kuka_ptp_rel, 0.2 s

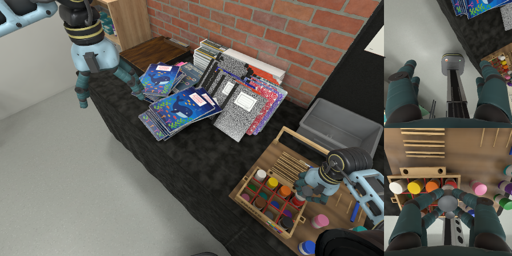R joints -38 37 28 116 -136 89 -40, 265 -456 145, 1 -1 -100, -81 -59 0, 13, tips 19 -15 129, 19 15 129, -19 14 129, -19 -14 129. L joints 110 26 -94 82 -72 97 -34, 503 96 486, 0 0 -100, 0 -100 0, 112, tips 19 66 131, 19 -66 131, -19 -66 131, -19 66 131. Torso joints 824. Base. Camera 127 -18 778, 62 -13 -78, -21 -98 0

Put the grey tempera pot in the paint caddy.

R: PTP_REL {A1 -1.62, A2 -2.80, A3 -4.97, A4 6.39, A5 -4.89, A6 0.51, A7 5.57}
R: GRIP(0.4)
L: PTP_REL {A1 -0.02, A2 -0.09, A3 -0.02, A4 -0.08, A5 -0.01, A6 -0.01, A7 -0.01}
